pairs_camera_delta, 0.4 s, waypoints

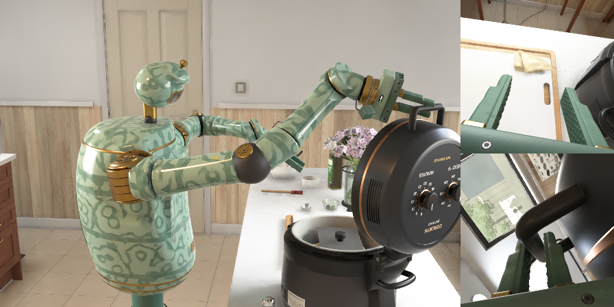R 452 -105 1189, 94 30 -14, -19 83 52, 16. L 246 44 1819, 80 60 -6, -24 22 -95, 55. Base. Camera 792, 0 -97 -23

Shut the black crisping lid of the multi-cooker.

R: position x=-52 y=-17 z=+81 rotation rx=+3.9 ry=-1.8 rz=+2.7 grip=-4 | L: position x=-2 y=-1 z=+1 rotation rx=+0.0 ry=+0.8 rz=+0.3
